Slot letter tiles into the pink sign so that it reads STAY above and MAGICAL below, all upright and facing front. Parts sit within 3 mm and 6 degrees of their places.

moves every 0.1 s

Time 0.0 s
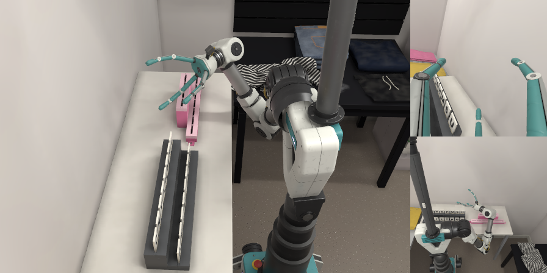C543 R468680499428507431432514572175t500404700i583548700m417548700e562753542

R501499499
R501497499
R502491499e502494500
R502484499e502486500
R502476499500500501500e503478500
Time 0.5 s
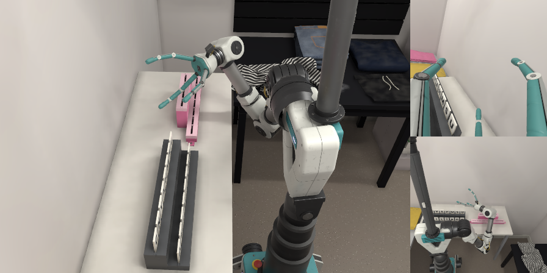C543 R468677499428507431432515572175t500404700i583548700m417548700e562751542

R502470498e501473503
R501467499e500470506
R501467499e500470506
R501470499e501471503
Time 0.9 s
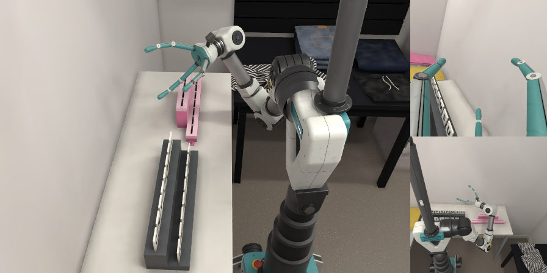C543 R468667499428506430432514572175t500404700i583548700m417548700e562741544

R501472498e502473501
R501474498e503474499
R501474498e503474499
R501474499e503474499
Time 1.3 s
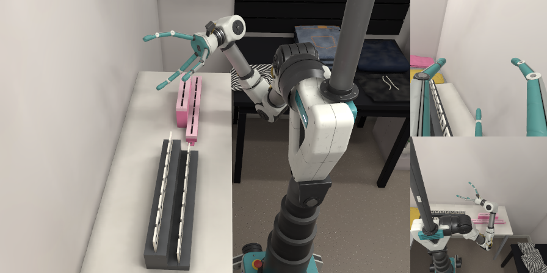C543 R468658499428506430432514572175t500404700i583548700m417548700e562732544

R501474499e503474500
R501475499e504475500
R501476499e504475499
R501475499e503474500
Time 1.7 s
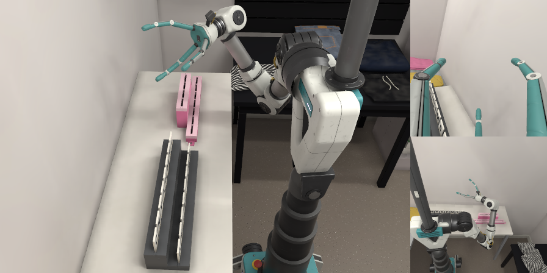C543 R468650499428506430432514572175t500404700i583548700m417548700e563723545

R501475498e503474500
R501475498e503474501
R501477498e505476499
R501482499e508478495
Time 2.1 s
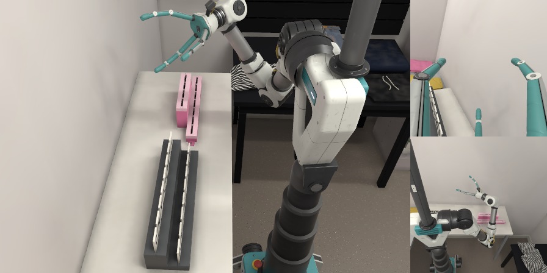C543 R468642499428506430432514572175t500404700i583548700m417548700e564714545

Re507486495
hold
hold
hold
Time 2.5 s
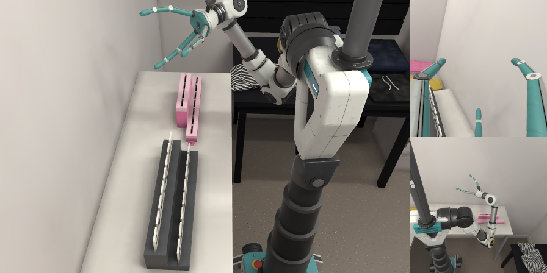C543 R468640499428506430432514572175t500404700i583548700m417548700e566711544

hold
hold
R501498498 B497500500
B488501500
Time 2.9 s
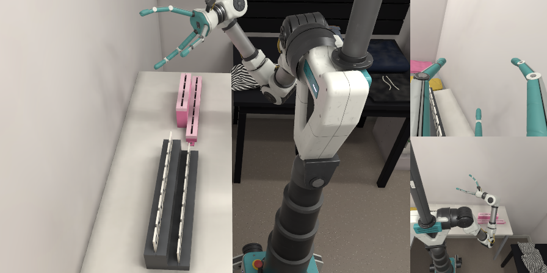C543 R468640499428506430432514572175t500404700i583548700m417548700e566711544

B474503500
R504497499500500500500 B459505500
R505497498 B448506500
B440506499
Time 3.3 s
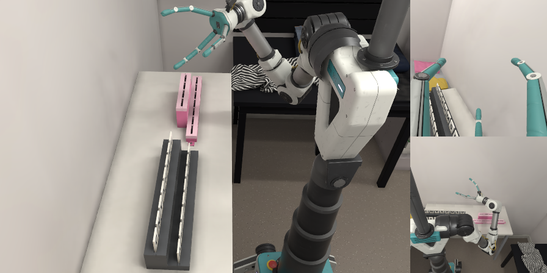C543 R486639498428506430432514572175t500404700i583548700m417548700e580711543

B436506499
B437506499
B442506500
R500499499 B451505500
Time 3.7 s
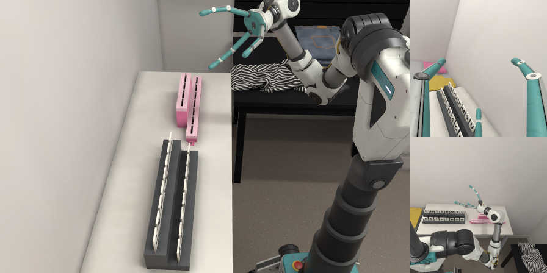C543 R511639497428506431432514572175t500404700i583548700m417548700e606711542

B463504500
B478502499
hold
hold
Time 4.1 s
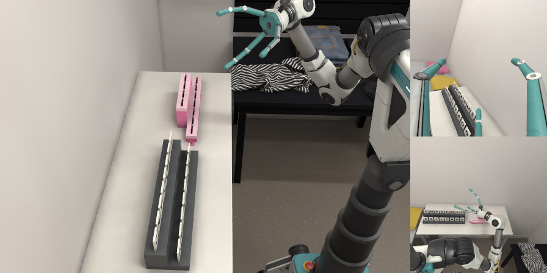C543 R520639497428506431432514572175t500404700i583548700m417548700e617711542

hold
hold
hold
hold
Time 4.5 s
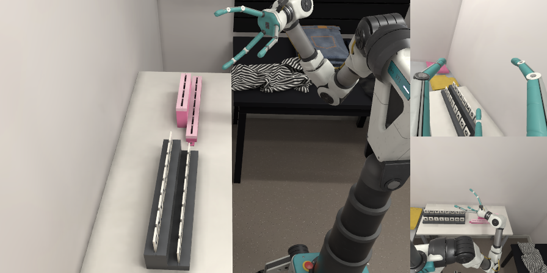C543 R519639498428506431432514572175t500404700i583548700m417548700e617711542

hold
hold
hold
R499499495496500496500t500504500i496498500m504498500
R496499490492501493500t500510500i492495500m508495500
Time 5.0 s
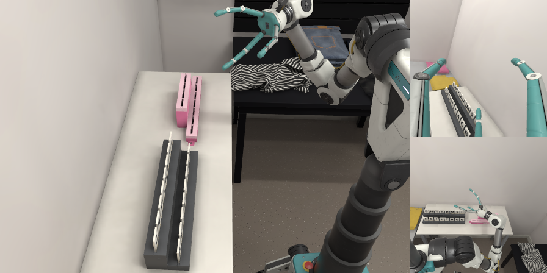C543 R519640497428506431432516572175t500405700i582547700m418547700e616711542

R493499486488501489500t500512500i490494500m510494500
R492499483486501486500t500511500i490495500m510495500
R491499482484501484500t500511500i490495500m510495500
R491499481482502482500t500511500i491495500m509495500
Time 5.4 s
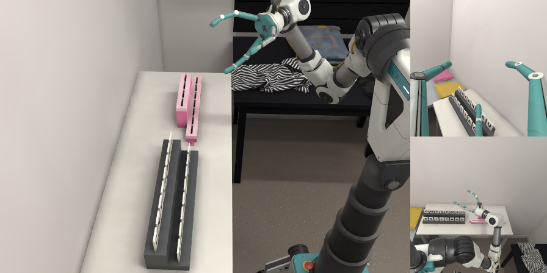C543 R516640492428507430437536568146t500421700i569540700m431540700e615710543

R491499481480502481500t500511500i491494500m509494500
R491499481479502480500t500511500i491494500m509494500
R491499481479502480500t500511500i491494500m509494500
R490499482479502480500t500511500i490495500m510495500
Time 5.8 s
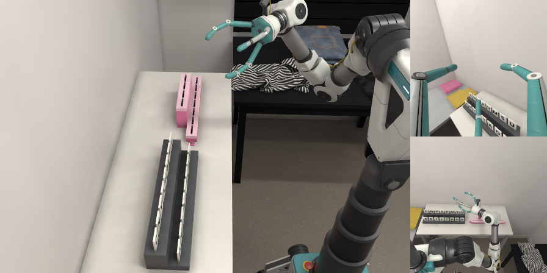C543 R512640486428507430450565558118t500435700i557533700m443533700e613709545

R491499482479502479500t500511500i490495500m510495500
R491499482478502479500t500511500i490495500m510495500
R491499481479502480500t500511500i490494500m510494500
R491498481480502481500t500512500i490494500m510494500
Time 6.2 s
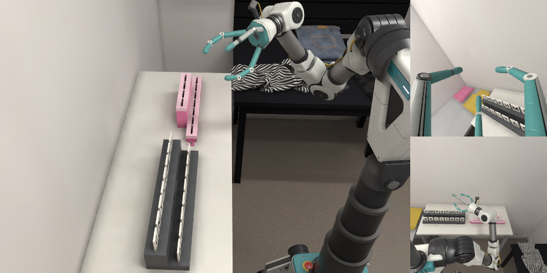C543 R509640481428507430470587539090t500450700i545526700m455526700e609708546

R492498482482502483500t500512500i490494500m510494500e487502495
R493498484483502484500t500512500i490494500m510494500
R495499487485501486500t500512500i490494500m510494500
R497499490487501488500t500513500i489494500m511494500
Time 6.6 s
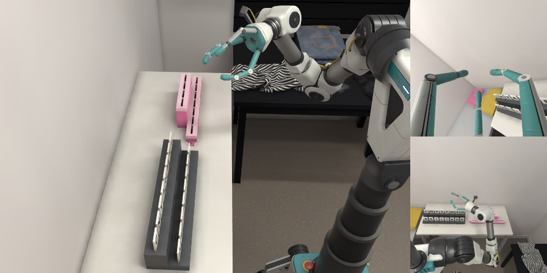C543 R506640476428506431487596523063t500464700i534520700m466520700e604709544

R499499494492501492500t500513500i489494500m511494500
R500499497t500513500i489494500m511494500
Rt500506500i489493500m511493500
Rt500505500i495497500m505497500
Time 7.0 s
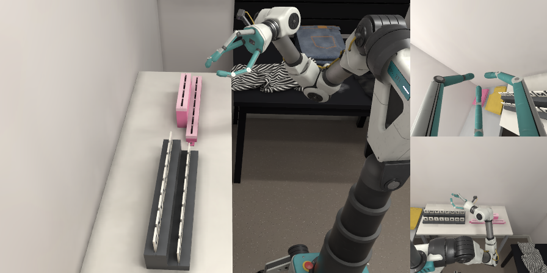C543 R505640474428506431496599513028t500481700i518511700m482511700e603709544

Rt500502499i499499499m501499499
Rt500507498i494497498m506497498
Rt500501500i498499500m502499500
hold
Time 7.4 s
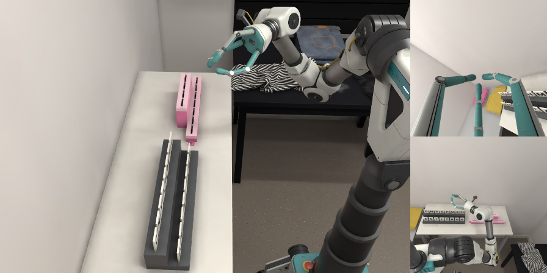C543 R505640474428506431496599514016t500486699i513508699m487508699e603709544

R502497497t500497501
R503497497
hold
hold
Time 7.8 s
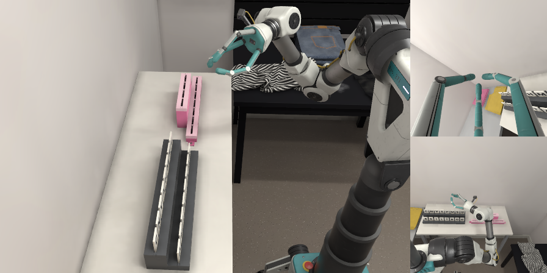C543 R506639474428506431496599514020t500484700i514508700m486508700e603709544

hold
hold
R501498497499499500500
R502497494498498499500
R504494489495496498500e499500500
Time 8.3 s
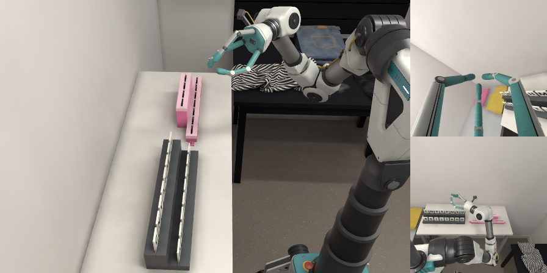C543 R506639473429506430496599512020t500484700i514508700m486508700e602709544

R507490483492494497500e498499501
R510486478488491495500e496498502
R512482473484488493500e494498501
R515479469481486491500e492497501
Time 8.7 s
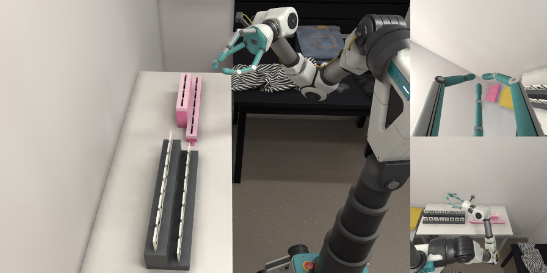C543 R509634466437499422502600498020t500484700i514508700m486508700e600708544

R516475466477483488500e491497501
R518472465474481484500e489496502
R519470466472479480500e487496502
R518469467470477476500e486496501
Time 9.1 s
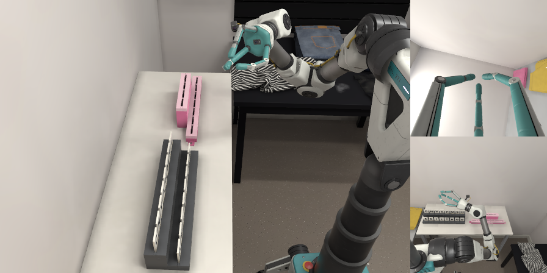C543 R516624454454485412525593471020t500483700i514508700m486508700e596706545

R515469470468475471500e486495501
R509470473467474466500e485494501
R502473476467473460500e484493502
R493477478467473454500e483493501
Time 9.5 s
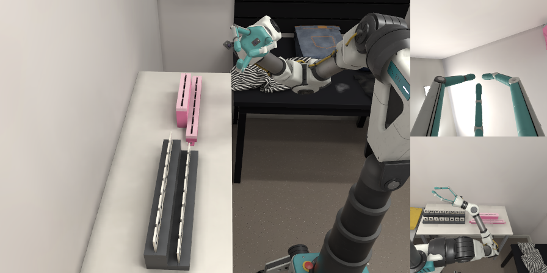C543 R520614446470468410563565456020t500483700i514508700m486508700e590703547

R483484478469474449500e483491502
R473492477470475444500e482489503
R464502475472477441500e481486506
R458512473474480437500
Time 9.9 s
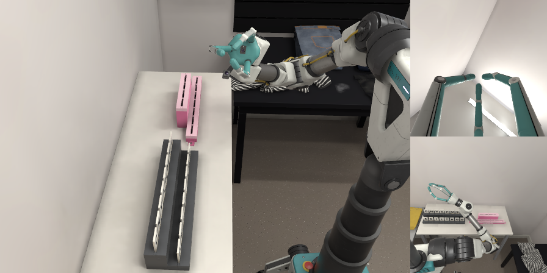C543 R510610438471454416596488473020t500483700i514508700m486508700e582699548

R453522471478484435500
R453533471481488434500
R454544473483493434500
R456556479486499434500
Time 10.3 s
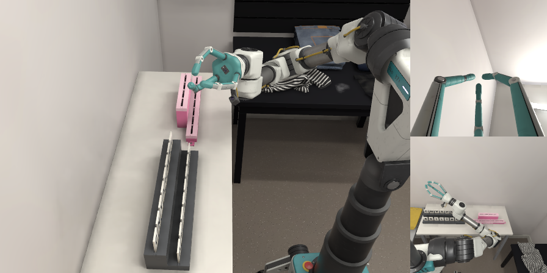C543 R492623429450466420561420496020t500483700i514508700m486508700e574691551

R458567486488505435500e477460519
R460577493491510436500e475457517
R463581497493514439500e471457511
R467579496496515444500e467461502
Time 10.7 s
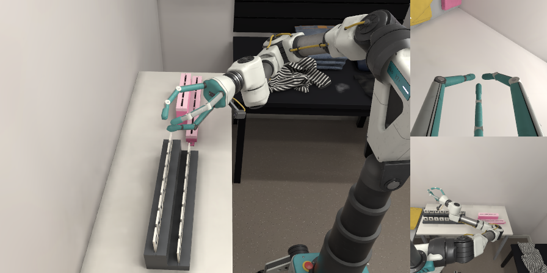C543 R477651426430502429491400505020t500483700i514508700m486508700e565679555

R473572492499514451500e462462493
R480564487503512457500e460463486
R488556483506510462500e459463482
R495549482509509466500e459461478
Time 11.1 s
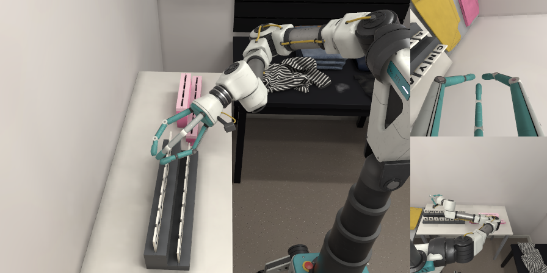C543 R470675423431539439446416508020t500483700i514508700m486508700e552667551

R501545484511508469500e461460477
R506540488513508472500e464458476
R509537495515508474500e469458478
R512532501516508476500e473458478
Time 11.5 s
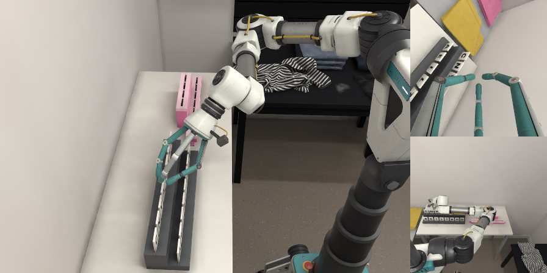C543 R472692421443568453422437503020t500483700i514508700m486508700e539655542

R513528507517508479500e477457480
R514523511517508481500e480458480
R514518515517508483500e483459481
R514513518516508485500e487462484
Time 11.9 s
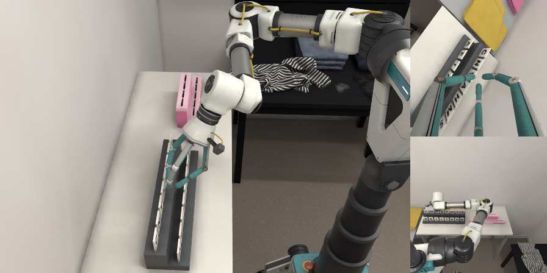C543 R477701426457586473411455501020t500483700i514508700m486508700e532641535

R513509519516508488500e489465484
R512505519515507490500e492470486
R511503518513507491500e494473488
R510501516511506492500e495477490
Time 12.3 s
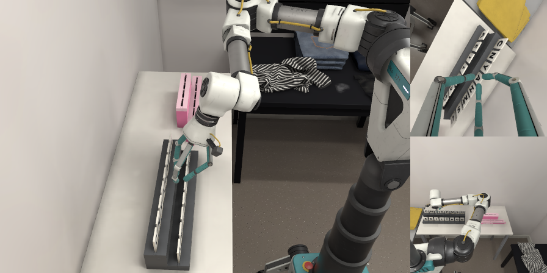C543 R481704434466594491406466502020t500483700i514508700m486508700e528630530

R508500514509505494500e497481493
R507499512508504496500e498486495
R505497508505503497500e499488495
Re500493499
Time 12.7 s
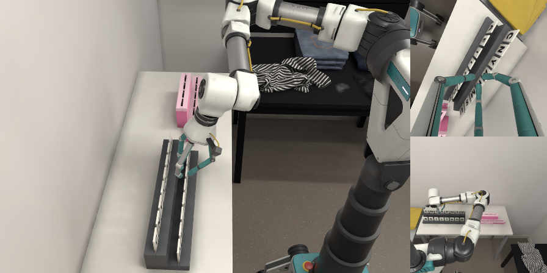C543 R484704439471596500405471504020t500483700i514508700m486508700e527624527

hold
R501499500501500500500
R501499499
hold
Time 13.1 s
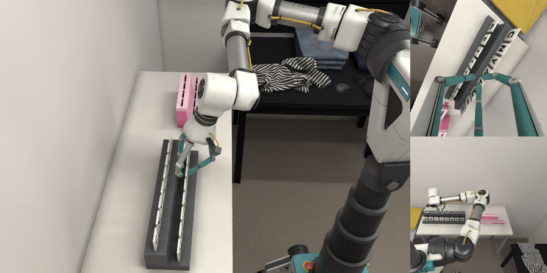C543 R484704439471596501404471504020t500483700i514508700m486508700e527623526

hold
hold
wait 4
R500504499
R499511498
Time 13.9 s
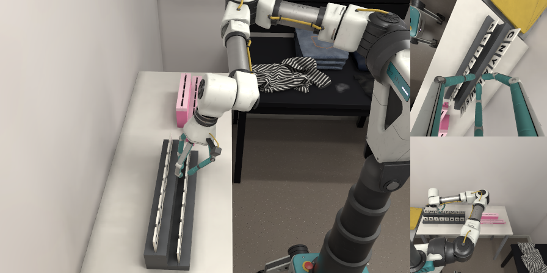C543 R483705439471596501404471504020t500483700i514508700m486508700e527623526

R498523497
R496534497
R496546497
R497553497
